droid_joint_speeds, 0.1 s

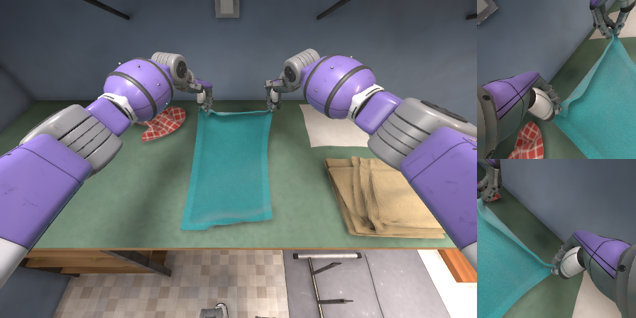R joints 88 19 -71 50 56 -52 20, 694 -121 151, -1 0 -100, 98 21 -1, 0, tips 14 41 124, 20 55 126, 4 55 125, -13 49 122. L joints 84 16 -57 42 60 -53 -6, 697 118 146, 0 0 -100, -91 42 0, 0, tips 16 -45 121, 21 -58 126, 5 -58 125, -12 -51 121. Torso joints 495. Base. Head 0 52. Camera 128 0 580, 61 0 -79, 0 -100 0

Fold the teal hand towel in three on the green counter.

[0.00, 0.00, 0.00, -0.01, 0.00, 0.00, 0.00, 1.00, 0.000, 0.000, 0.000, 0.000, 0.000, 0.000, 0.000, 0.000, 0.000, 0.000, 0.000, 0.000, 0.00, 0.00, 0.00, -0.01, 0.00, 0.00, -0.01, 1.00, 0.000, 0.000, 0.000, 0.000, 0.000, 0.000, 0.000, 0.000, 0.000, 0.000, 0.000, 0.000, 0.000, 0.169, -0.001, 0.00, 0.00, 0.00]
